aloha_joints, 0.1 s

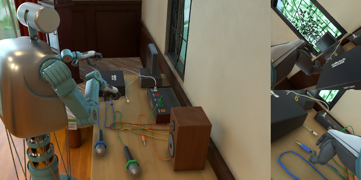R joints 29 0 -47 102 -18 -99 71, 473 -28 35, 6 11 -99, 89 -45 1, 14, tips 17 26 106, 17 67 108, 7 43 74. L joints 12 33 -7 126 20 -43 16, 545 232 193, 64 -17 -75, -72 19 -67, 14, tips 17 -27 106, 17 -67 108, 6 -43 74. Torso joints 303. Base. Camera -312 -1253 862, 55 70 -46, 79 -62 1
[0.214, 0.574, -0.130, 2.193, 0.352, -0.751, 0.287, 0.14, 0.017, -0.027, 0.106, 0.017, -0.067, 0.108, 0.006, -0.043, 0.074, 0.509, 0.000, -0.825, 1.778, -0.322, -1.731, 1.234, 0.15, 0.017, 0.026, 0.106, 0.017, 0.067, 0.108, 0.007, 0.043, 0.074, 0.303, 0.000, 0.000, 0.000]

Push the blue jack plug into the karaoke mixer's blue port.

[0.214, 0.574, -0.130, 2.192, 0.352, -0.750, 0.287, 0.14, 0.017, -0.027, 0.106, 0.018, -0.067, 0.108, 0.006, -0.043, 0.074, 0.493, 0.002, -0.819, 1.756, -0.321, -1.698, 1.251, 0.15, 0.017, 0.027, 0.106, 0.017, 0.067, 0.108, 0.007, 0.043, 0.074, 0.303, 0.000, 0.000, 0.000]
